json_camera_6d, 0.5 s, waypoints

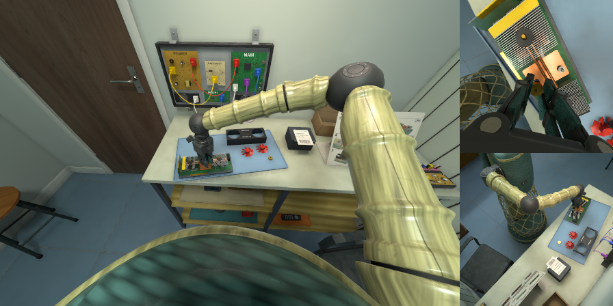R -119 41 775, 0 68 73, 64 -56 52, 20. Camera 680, 0 -67 -74
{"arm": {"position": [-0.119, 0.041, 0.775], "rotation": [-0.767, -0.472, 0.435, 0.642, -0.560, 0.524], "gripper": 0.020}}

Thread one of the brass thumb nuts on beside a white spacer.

{"arm": {"position": [-0.119, 0.047, 0.783], "rotation": [-0.767, -0.472, 0.435, 0.642, -0.560, 0.523], "gripper": 0.016}}
